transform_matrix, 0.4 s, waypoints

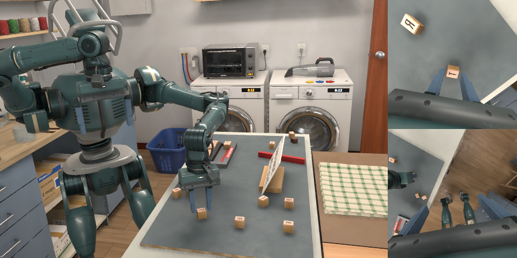R 478 -44 1175, 0 0 -100, 0 -100 0, 110. L 562 173 904, -1 0 -100, -23 -97 0, 36. Base. Camera 1383 -195 1456, -86 38 -33, 42 90 -7
right matrix: 1.000 0.000 0.000 0.478 0.000 -1.000 0.000 -0.044 0.000 0.000 -1.000 1.175; gripper: 0.110
left matrix: 0.974 -0.226 -0.008 0.562 -0.226 -0.974 0.001 0.173 -0.007 0.001 -1.000 0.904; gripper: 0.036
base: 0.000 0.000 0.000

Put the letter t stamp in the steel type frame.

right matrix: 1.000 0.000 0.000 0.478 0.000 -1.000 0.000 -0.044 0.000 0.000 -1.000 1.174
left matrix: 0.975 -0.222 -0.008 0.562 -0.222 -0.975 0.000 0.173 -0.008 0.001 -1.000 0.898; gripper: 0.019
